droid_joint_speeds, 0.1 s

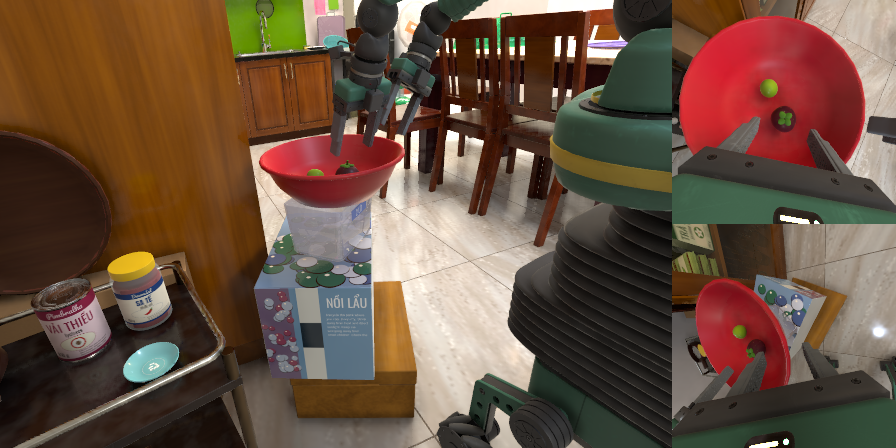R joints -17 62 -4 56 38 59 -3, 625 89 703, 0 50 -87, -2 -87 -50, 62. L joints -10 37 -18 107 31 20 154, 576 242 694, 34 3 -94, 8 -100 0, 81. Torso joints 433. Base. Camera -120 704 920, 77 -45 -45, -53 -84 -7

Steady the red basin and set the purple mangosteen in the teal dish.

[0.00, 0.01, 0.00, -0.01, 0.00, 0.00, 0.01, 0.44, 0.01, 0.00, 0.00, 0.00, 0.00, 0.00, -0.01, 0.26, -0.001, 0.000, 0.000, 0.00]
